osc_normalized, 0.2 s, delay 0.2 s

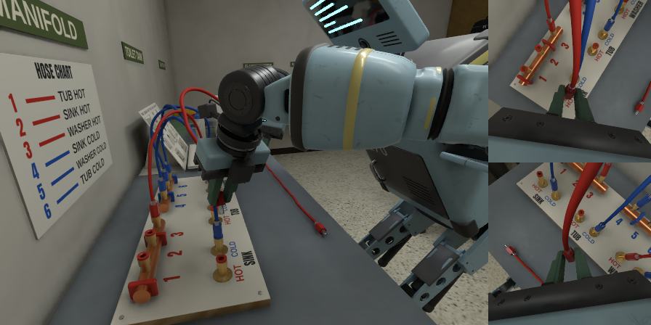R 506 -33 158, 38 35 -86, 83 -55 14, 19. L 626 209 171, 24 -38 -89, -93 -36 -10, 19. Base. Camera 649 643 380, -15 -94 -32, -98 18 -4

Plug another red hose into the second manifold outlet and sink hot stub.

[0.072, 0.289, -0.006, 0.126, -0.062, -0.050, 1.00, 0.158, -0.019, 0.003, -0.110, -0.037, 0.018, 1.00, 0.000, 0.000, 0.000]
